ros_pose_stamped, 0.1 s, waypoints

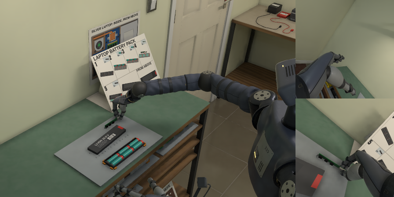R 644 -517 26, 0 0 -100, 79 -61 0, 2, tips 15 38 125, 24 55 126, 7 55 126, -10 40 64, -21 39 57. L 550 204 315, 59 -79 -17, -80 -55 -23, 96, tips 15 12 123, 21 -106 124, 4 -106 125, -13 -107 122, -28 -104 102. Camera 554 959 1113, -2 -83 -55, -100 -1 7
right_pose: {position: {x: 0.6440, y: -0.5173, z: 0.0260}, orientation: {x: 0.898, y: 0.440, z: 0.001, w: 0.000}}
right_gripper: {position: 0.0022}
right_thumb: {thumb_x: 0.0152, thumb_y: 0.0379, thumb_z: 0.1249}
right_index: {index_x: 0.0241, index_y: 0.0551, index_z: 0.1258}
right_middle: {middle_x: 0.0069, middle_y: 0.0552, middle_z: 0.1257}
right_ring: {ring_x: -0.0097, ring_y: 0.0404, ring_z: 0.0637}
right_little: {little_x: -0.0214, little_y: 0.0394, little_z: 0.0574}
left_pose: {position: {x: 0.5497, y: 0.2043, z: 0.3147}, orientation: {x: 0.640, y: -0.418, z: 0.606, w: 0.220}}
left_gripper: {position: 0.0960}
left_thumb: {thumb_x: 0.0150, thumb_y: 0.0120, thumb_z: 0.1231}
left_index: {index_x: 0.0211, index_y: -0.1056, index_z: 0.1242}
left_middle: {middle_x: 0.0040, middle_y: -0.1062, middle_z: 0.1253}
left_ring: {ring_x: -0.0126, ring_y: -0.1069, ring_z: 0.1215}
left_little: {little_x: -0.0282, little_y: -0.1044, little_z: 0.1022}

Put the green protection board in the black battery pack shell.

right_pose: {position: {x: 0.6442, y: -0.5171, z: 0.0260}, orientation: {x: 0.896, y: 0.444, z: 0.003, w: 0.000}}
right_gripper: {position: 0.0000}
right_thumb: {thumb_x: 0.0171, thumb_y: 0.0551, thumb_z: 0.1183}
right_index: {index_x: 0.0221, index_y: 0.0471, index_z: 0.1228}
right_middle: {middle_x: 0.0062, middle_y: 0.0475, middle_z: 0.1217}
right_ring: {ring_x: -0.0097, ring_y: 0.0404, ring_z: 0.0607}
right_little: {little_x: -0.0204, little_y: 0.0404, little_z: 0.0554}
left_pose: {position: {x: 0.5496, y: 0.2046, z: 0.3146}, orientation: {x: 0.641, y: -0.416, z: 0.607, w: 0.219}}
